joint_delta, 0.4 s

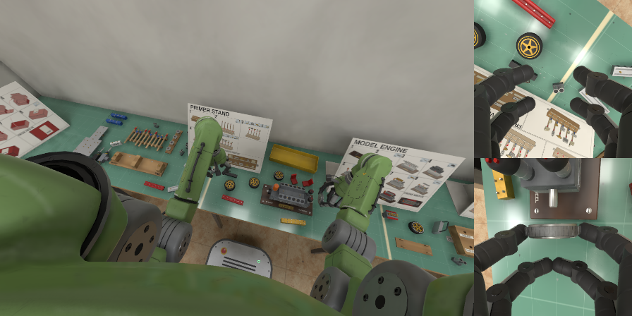R joints 22 -1 46 48 127 150 98, 432 -304 87, -27 26 -93, 96 3 -27, 46, tips 18 -30 146, 18 31 146, -18 6 141, -18 -7 141. L joints -2 -44 85 68 56 -142 -3, 401 189 192, -1 0 -100, -50 87 1, 38, tips 19 27 146, 18 -27 146, -18 -26 146, -18 27 147. Torso joints 812. Base. Camera 99 17 844, 50 13 -85, 26 -97 0

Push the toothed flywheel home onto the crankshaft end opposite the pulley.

R525512417533591447551485t500516496i500477494m500497499r500503498 L500487524480488516488501t500500500i500499500m500499501r500500499 B500500500
